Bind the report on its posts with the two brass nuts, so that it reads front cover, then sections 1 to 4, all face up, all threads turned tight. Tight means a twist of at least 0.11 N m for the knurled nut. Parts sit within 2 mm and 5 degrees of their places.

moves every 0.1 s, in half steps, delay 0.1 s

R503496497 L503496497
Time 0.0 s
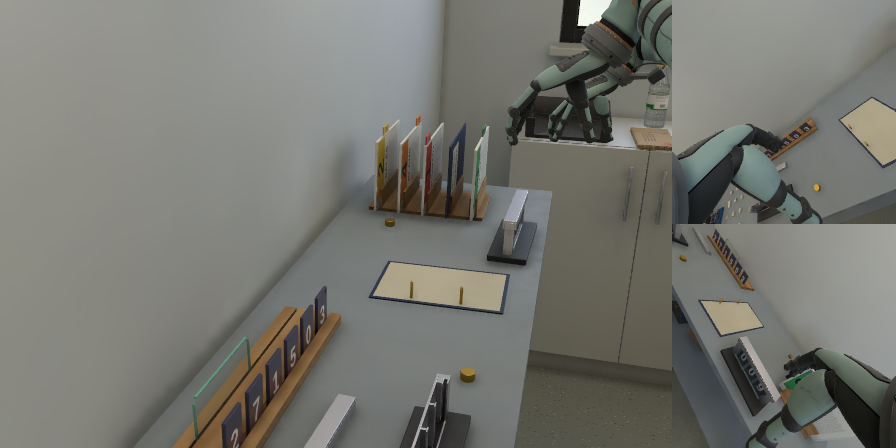C521 R615593605500600500400500503081t513490603i518589604m503590605e707571620 L572567501500600500600500497080t513510603i518411604m503410605e602540428

R504488498 L504490498e514468498
R504474498501500502500e499484503 L506474498e539420495
R506462498e498474505 L507460497501500502500e549400497
R506462498e496466506 L505460496e542414502
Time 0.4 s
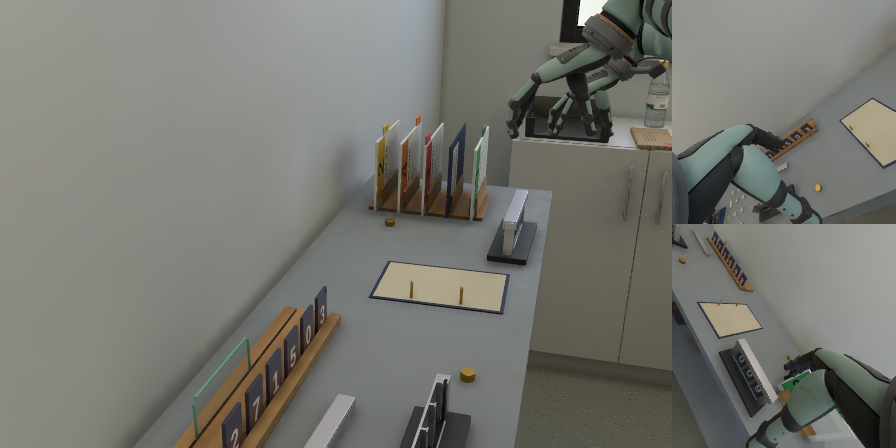C521 R615588605499600500400499503081t513490603i518589604m503590605e707568620 L573562501500600500600500497080t513510603i518411604m503410605e609526427

R501474497e495472504 L501474497e530440505
R497492497499500498500e493490503 L497494497e516470506
L495502498e506492504
hold
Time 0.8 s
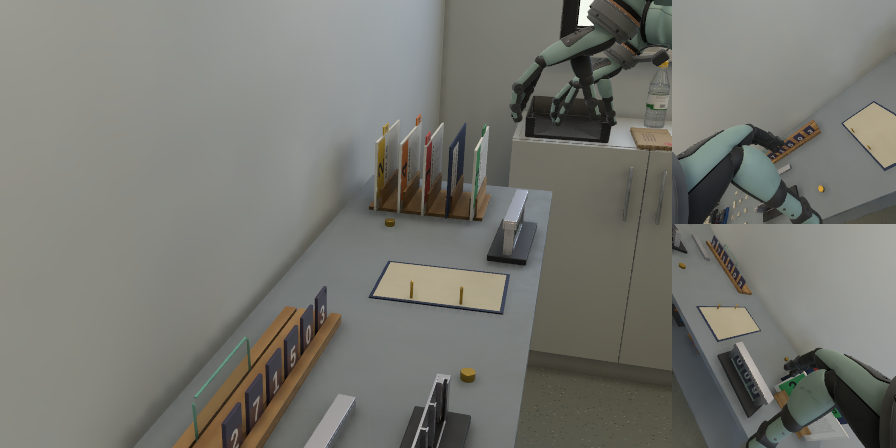C521 R615586605500600499400500503081t513490603i518589604m503590605e706564621 L572559501500600500600500497080t513510603i518411604m503410605e614517427

hold
L507494497500500500500
B502500500
R506496498 B509499500
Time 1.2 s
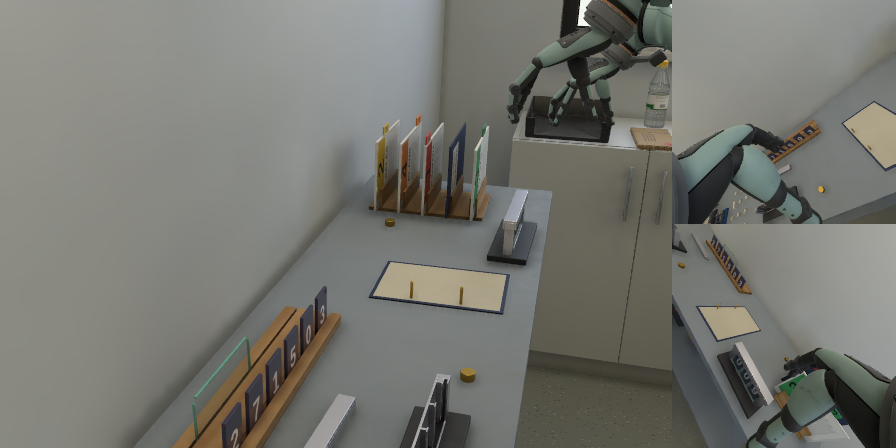C521 R615586605500600499400500503081t513490603i518589604m503590605e706565621 L573559501500600500600500497080t513510603i518411604m503410605e614517427

B522497500
B535495500
B546493500
B553492500
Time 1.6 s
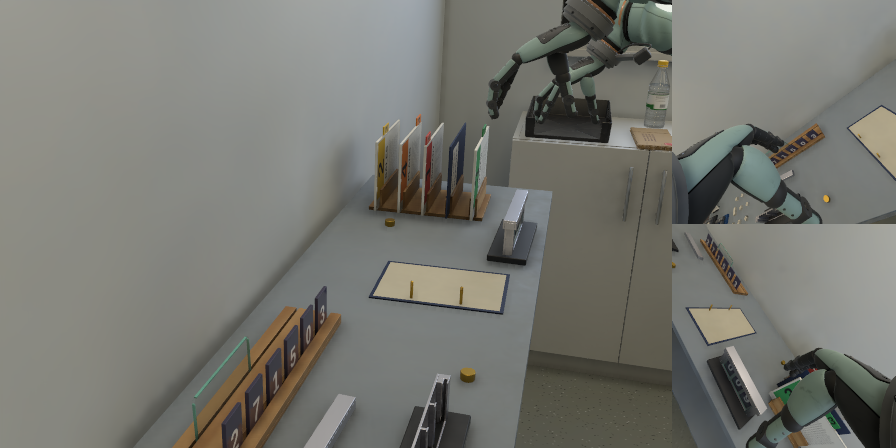C521 R602585607500600499400500503081t513490603i518589604m503590605e691565623 L559559504500600500600500497080t513510603i518411604m503410605e599517430

L493500499 B557492500
B557492500
B553493500
B546494500
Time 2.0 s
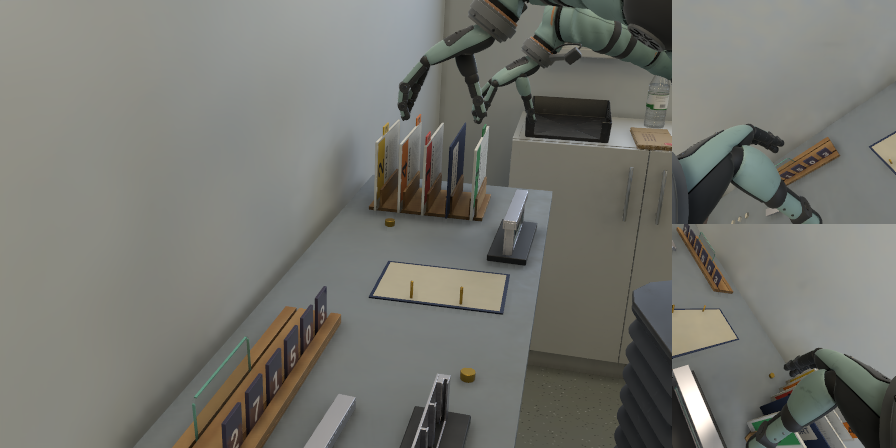C521 R575586612500600499400500503081t513490603i518589604m503590605e667565627 L532560508500600500600500497080t513510603i518411604m503410605e574517434

B536495500
B523496500
B510498500
hold
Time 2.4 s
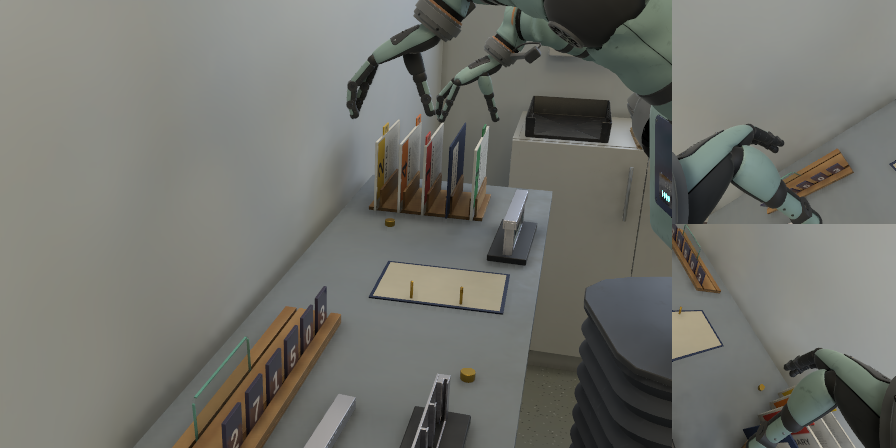C521 R564586614500600499400500503081t513490603i518589604m503590605e657565629 L521560510501600500600499497080t513510603i518411604m503410605e564516436

hold
hold
hold
hold
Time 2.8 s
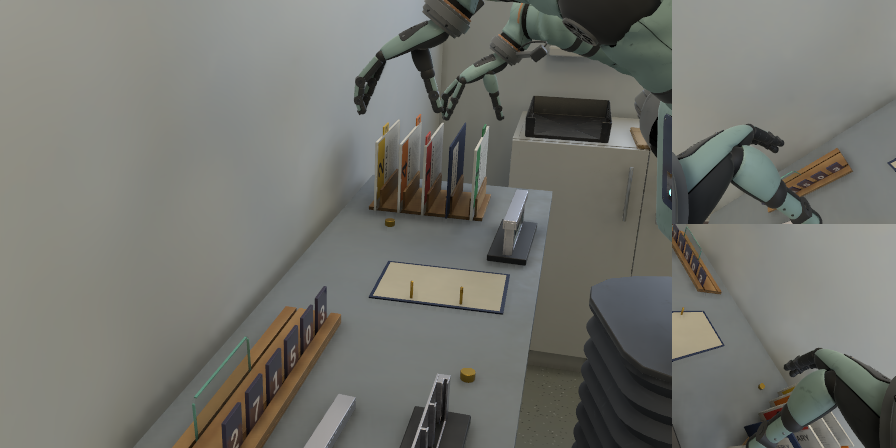C521 R566586613500600499400500503081t513490603i518589604m503590605e656565629 L523559510500600500600500497080t513510603i518411604m503410605e563517436

hold
hold
hold
hold
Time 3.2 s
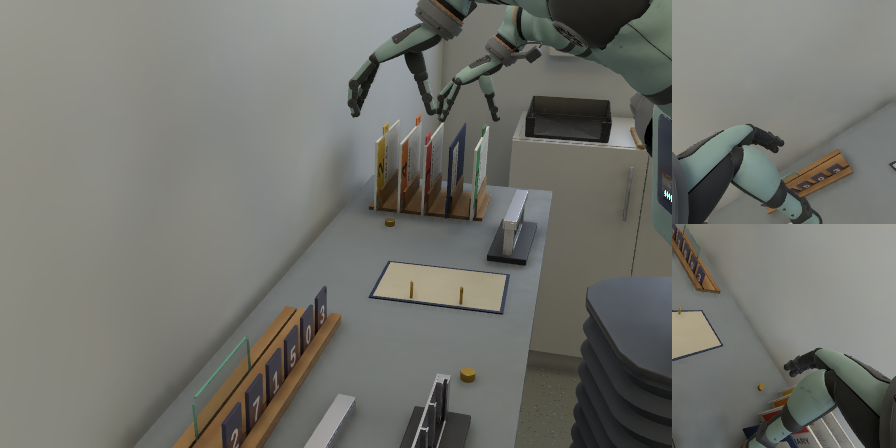C521 R565586614500600499400500503081t513490603i518589604m503590605e656565629 L522559510500600500600500497080t513510603i518411604m503410605e563517436

R496498521501502502500t500502501i500498501m500498500
R487502547502506506500t500507501i500493501m500492500
R479504569501508508500t500511501i500489501m500488500
R473502587501510508500t500512500i500488500m500488500
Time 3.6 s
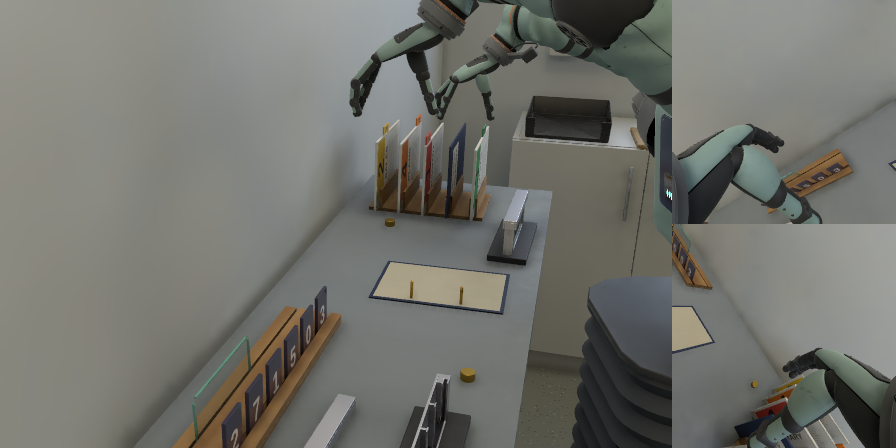C521 R562587623497600500400497506073t513496605i518581606m503582605e656567629 L522559510500600500600500497080t513510603i518411604m503410605e563517436

R467500592502512506500t500512500i500489500m500488500
R462498590502514504500t500512500i500489500m500488500
R458496587501514502500t500514500i500488500m500488500
R454496588500516500500t500513500i500489500m500488500
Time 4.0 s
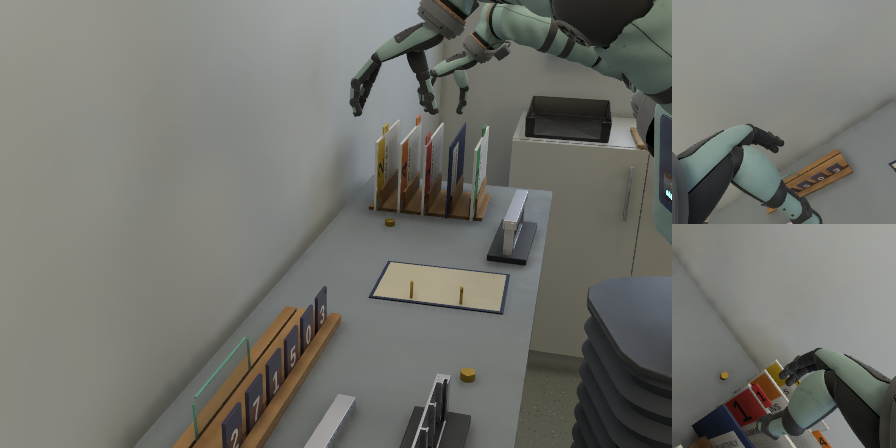C521 R553587644494600500401494516043t513511605i518567606m503567605e648565631 L522559510500600500600500497080t513510603i518411604m503410605e563517436

R452500587500518496500t500511500i500490500m500489500
R456508581501518491500t501509498i500493499m500496499
R470522558501514493500t500499500i500498500m500498500
R484536530503508497500t500501500i500498500m500499500
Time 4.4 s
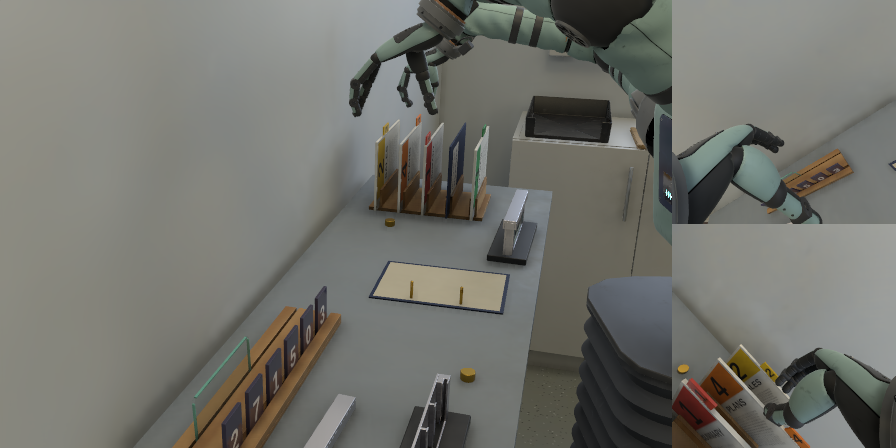C521 R544591661500600498404500528023t513522604i518557605m503559605e635556631 L522559510500600500600500497080t513510603i518411604m503410605e563517436

R494536511t501515496i500488497m500493498
R501526502t500501500i500499500m500498500
R503512497
R503502497t499493502
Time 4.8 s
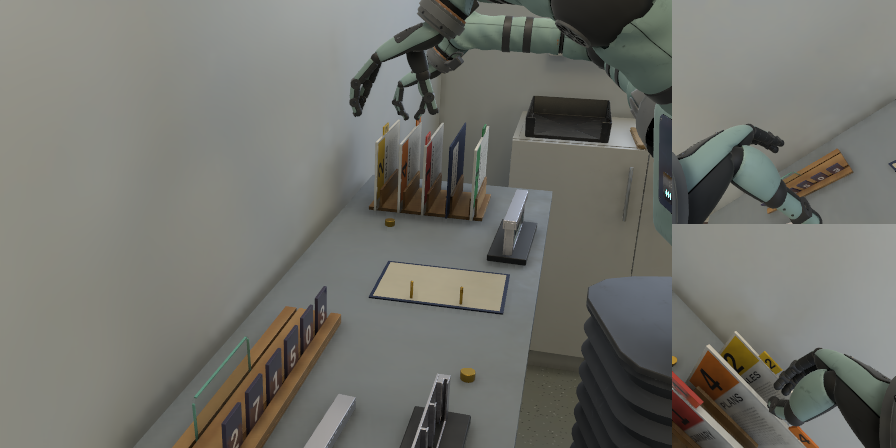C521 R543598663500600500404500529017t513525604i518554605m503555605e634555631 L522559510500600500600500497080t513510603i518411604m503410605e563517436

hold
Rm500501500
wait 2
R505494496
R504492494
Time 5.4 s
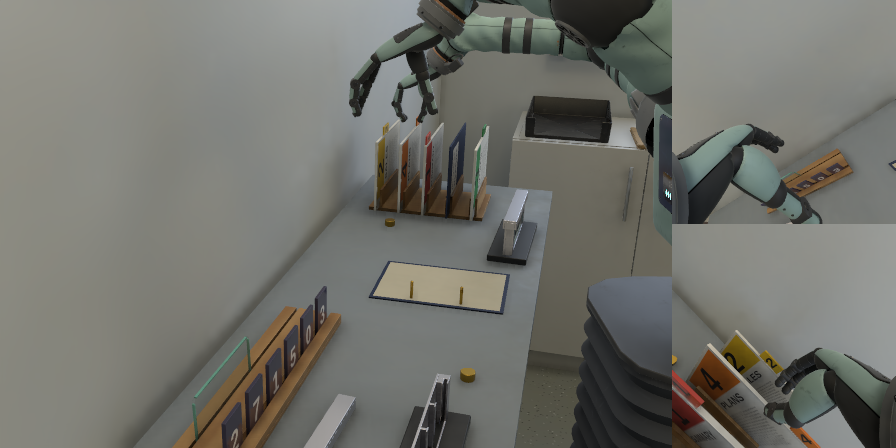C521 R543598663500600500404500529022t513522605i518556605m503557605e634555631 L522559510500600500600500497080t513510603i518411604m503410605e563517436

R504492494
hold
hold
R501524497t500503500i500498500m500498500
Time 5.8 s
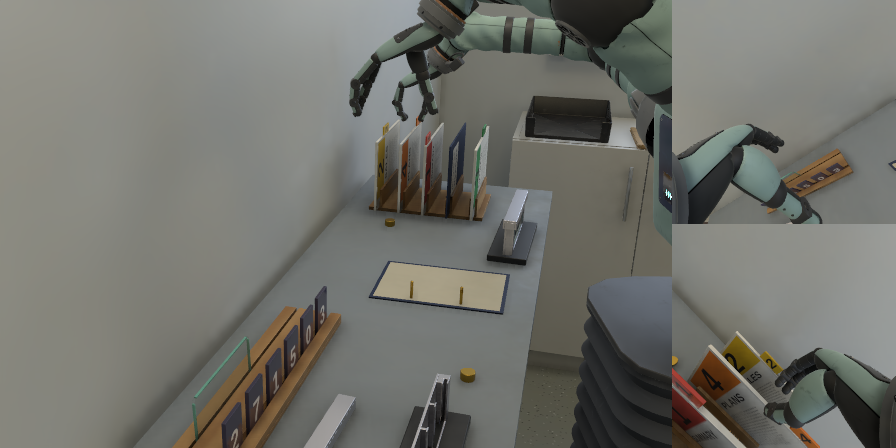C521 R543597663500600500404500529022t513522605i518556605m503557605e634555631 L522559510500600500600500497080t513510603i518411604m503410605e563517436

R500550500503500501500t500506500i500495500m500495500e493494499
R502546499i500495500
R503532497t500505500i500495500m500495500
R503516497t500505500i500495500m500495500
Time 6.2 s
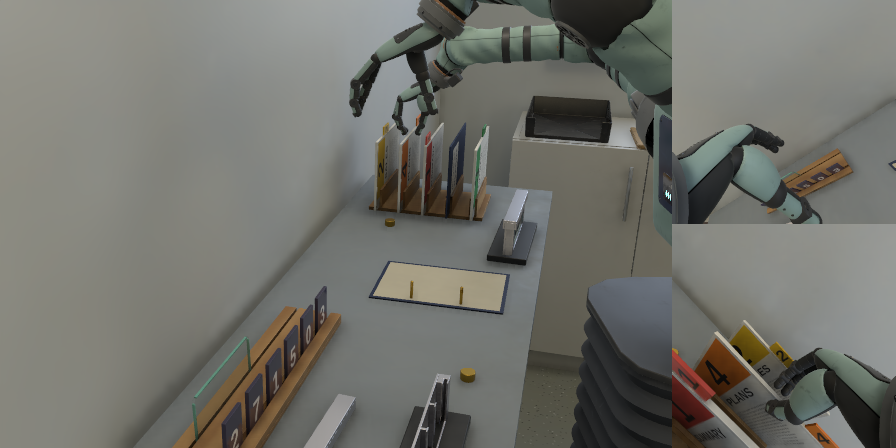C521 R542607663500600501404500529013t513527605i518552605m503552605e634555631 L522559510500600500600500497080t513510603i518411604m503410605e563517436

R504504498t500505500i500494500m500495500
Rt500505500i500494500m500495500
R503496497t500505500i500494500m500495500
Rt500500499i500499500m500495500
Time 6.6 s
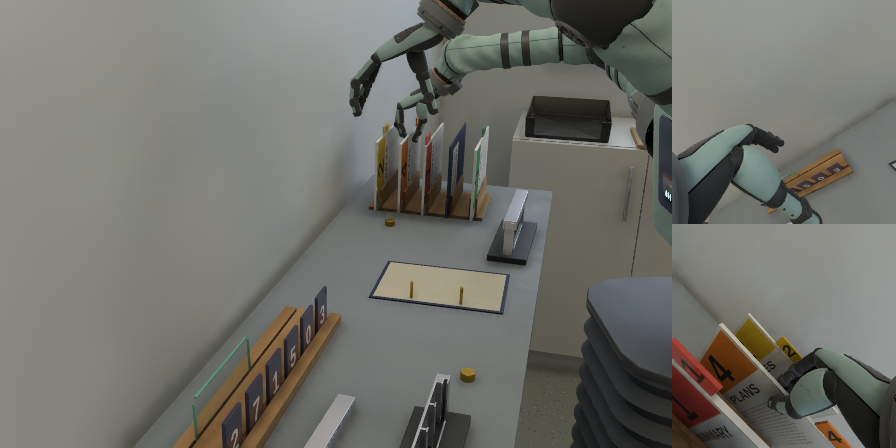C521 R542609663500600501404499529003t513531605i518546606m503547606e633555631 L522559510500600500600500497080t513510603i518411604m503410605e563517436

Rt501510496i499493497m500498498
Rt503526487i498483491m501493495
Rt506539476i498476485m501489493
Rt507541473i497474482m501488493
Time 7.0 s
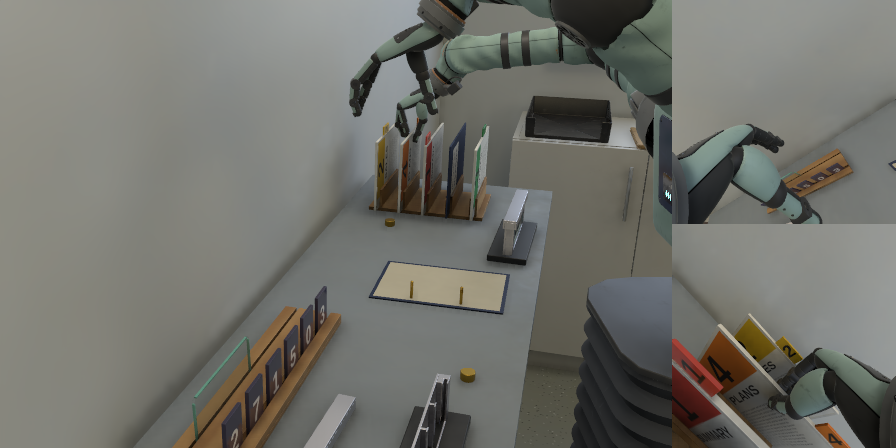C521 R542609663500600501404499529000t513532604i519544606m504545604e633555631 L522559510500600500600500497080t513510603i518411604m503410605e563517436

Rt506539474i496474483
R505492496
R505482496
R503470497
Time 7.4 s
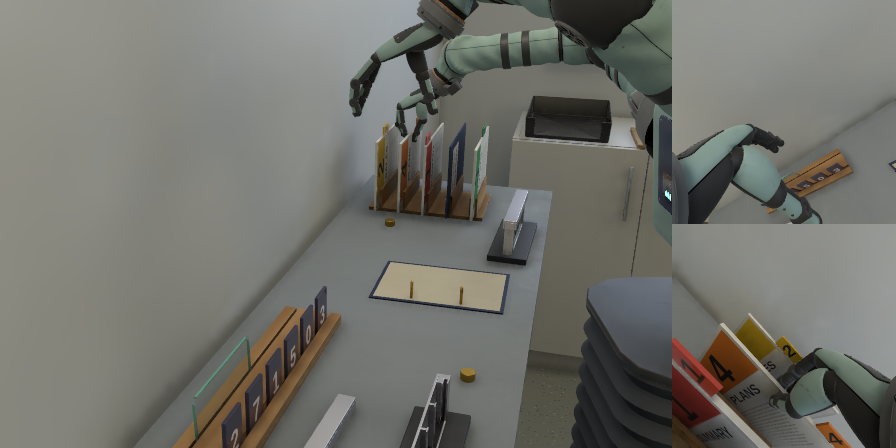C521 R542608663500600501404499529000t512533604i518544605m501544604e634555631 L522559510500600500600500497080t513510603i518411604m503410605e563517436

R503452497
R501430493497502499500
R494408481487508495500
R485394463476516490500
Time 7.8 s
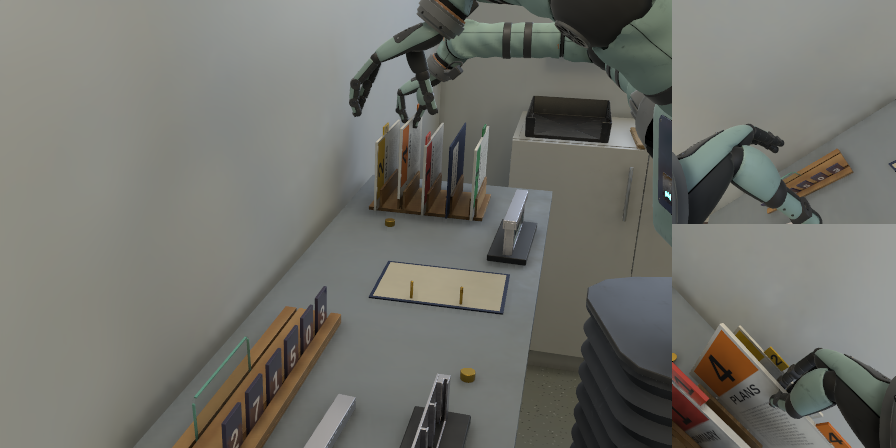C521 R542597662500600498405501530000t512533604i518544605m501544604e632553631 L522559510500600500600500497080t513510603i518411604m503410605e563517436

R469396446469522489500
R454408432468526490500
R448428418468528492500
R447448405471530493500
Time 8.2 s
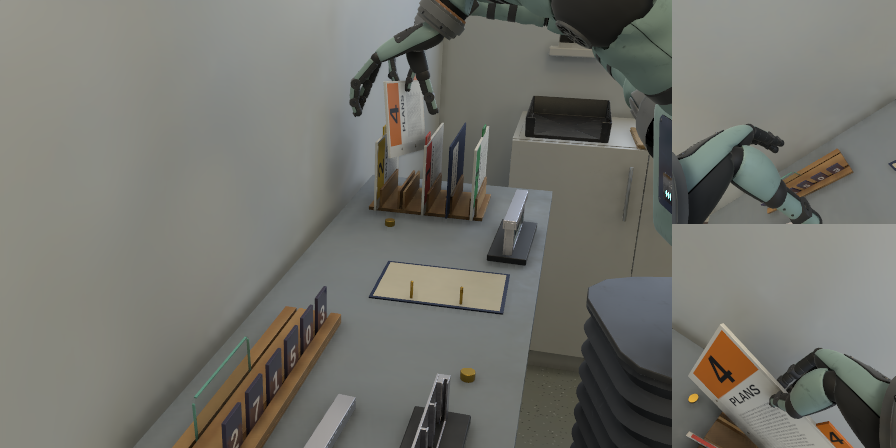C521 R534576649505596474412517544000t512533604i518544605m501544604e620540625 L522559510500600500600500497080t513510603i518411604m503410605e563517436

R457470397471530493500
R469486389468530492500
R486500382468532490500
R503512382469532489500
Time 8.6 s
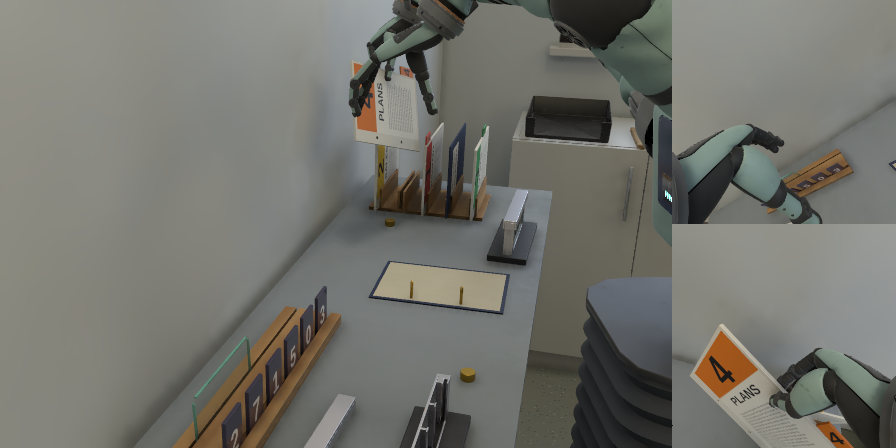C521 R524571625503587452426535558000t512533604i518544605m501544604e614533620 L522559510500600500600500497080t513510603i518411604m503410605e563517436

R524520386467530488500
R543524391466530486500
R562526400463530485500
R577532409461530484500
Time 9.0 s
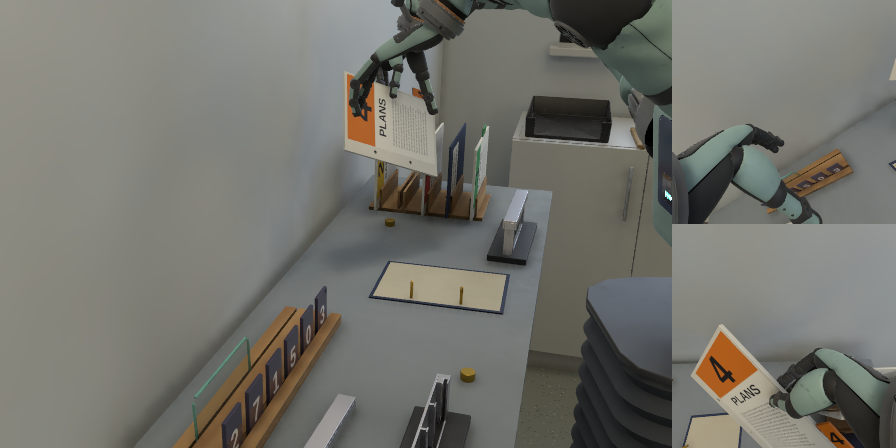C521 R530575599497573432445556562000t512533604i518544605m501544604e620538625 L522559510500600500600500497080t513510603i518411604m503410605e563517436

R587540423457528481500i497473483m503487493e552578537
R587548433455526480500
R577560446453526481500
R562574452453524481500m500488493
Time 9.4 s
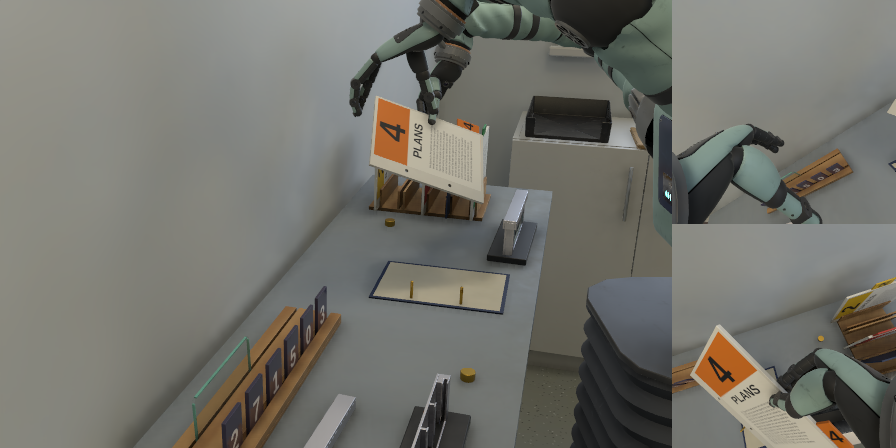C521 R547585583488549413468581550000t513533604i518544605m505545605e633556631 L522559510500600500600500497080t513510603i518411604m503410605e563517436

R541592457452522479500
R524608460453520481500
R507616460456518484500e495550504 Le498502501
R495614463462516486500e479570502 Le498502501
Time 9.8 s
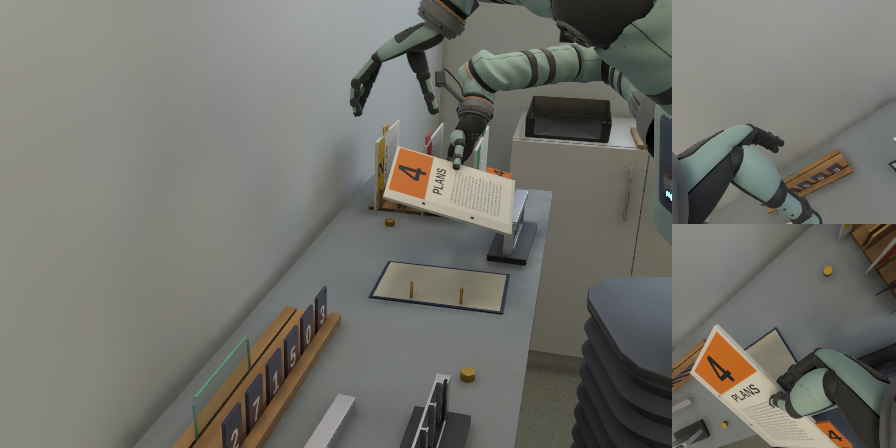C521 R554606573478518404488597521000t513533604i518544605m504545605e637567633 L522559510500600500600500497080t513510603i518411604m503410605e563517436

R492592471471512488500
R494568476480508493500
R498546484490504498500
R501530493
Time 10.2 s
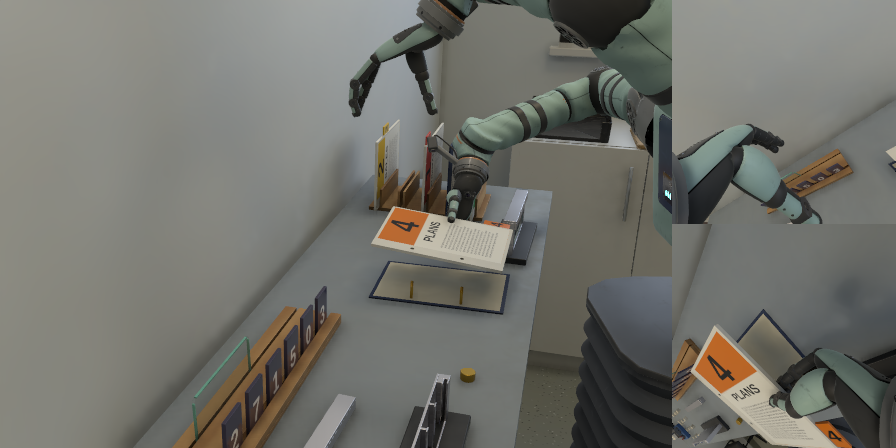C521 R551625568471500404497600501000t513533604i518544605m504545605e633581632 L522559510500600500600500497080t513510603i518411604m503410605e563517436

R503514497
hold
hold
hold
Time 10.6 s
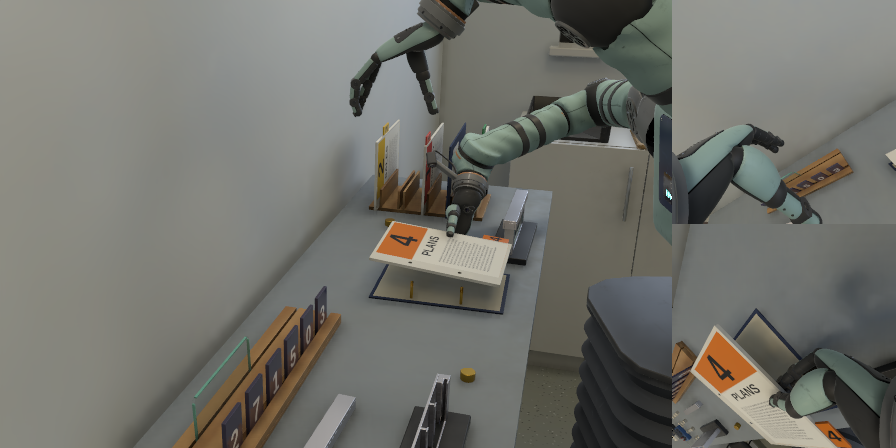C521 R551628567471501404497600502000t513533604i518544605m504545605e633583632 L522559510500600500600500497080t513510603i518411604m503410605e563517436

hold
hold
R502498499
hold
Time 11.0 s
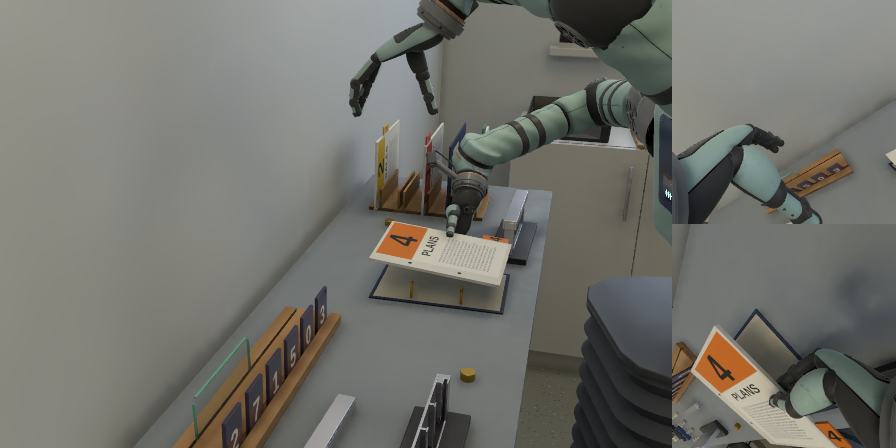C521 R551628568471501404497600502000t513533604i518544605m504545605e633583632 L522559510500600500600500497080t513510603i518411604m503410605e563517436

hold
hold
R499496498502496490500
R499496498507492480500
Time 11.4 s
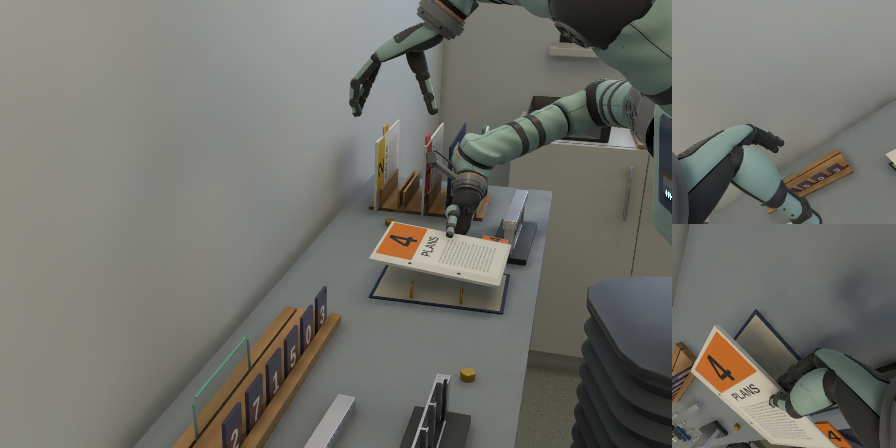C521 R551629568472502404500600503000t513533604i518544605m504545605e632582632 L522559510500600500600500497080t513510603i518411604m503410605e563517436

R499500498505494485500
R499508498
hold
R504498498
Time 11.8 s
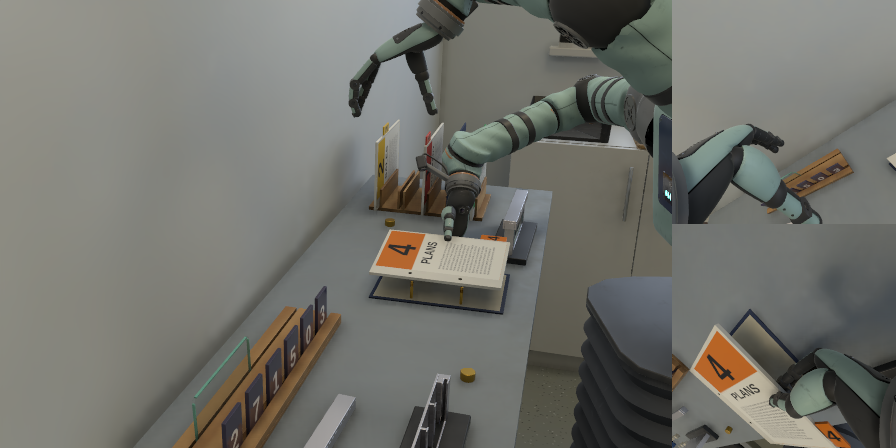C521 R551630568475506403507600505000t513533604i518544605m504545605e628581632 L522559510500600500600500497080t513510603i518411604m503410605e563517436

hold
hold
hold
hold
hold
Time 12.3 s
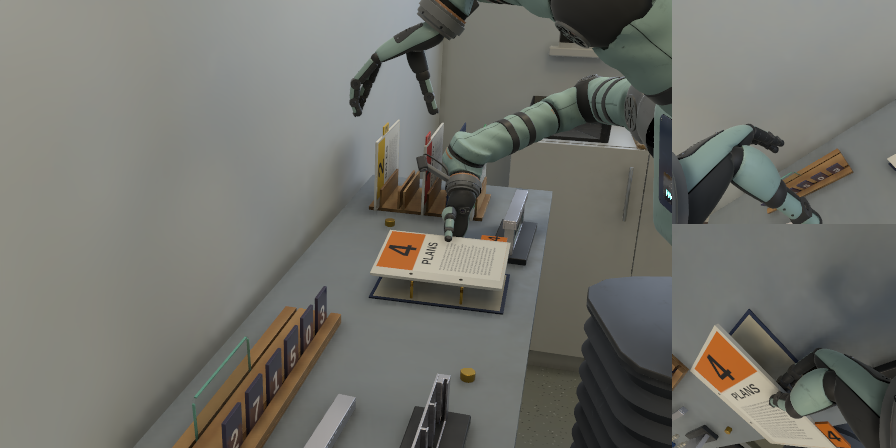C521 R551630568475506403507600505000t513533604i518544605m504545605e628581632 L522559510500600500600500497080t513510603i518411604m503410605e563517436

hold
R504500498500498500500
R504504498
R501504497
